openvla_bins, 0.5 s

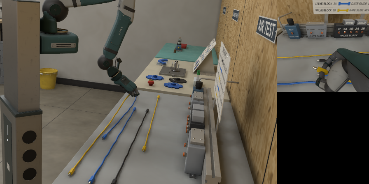R -36 16 1715, 11 60 79, 81 41 -43, 0, tips 18 36 106, 19 58 107, 5 40 64. Base. Camera 582, 9 -96 -28

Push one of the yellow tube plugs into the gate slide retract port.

176 121 115 152 176 173 0 128 128 128 128 128 128 128 128 128 128 128 128
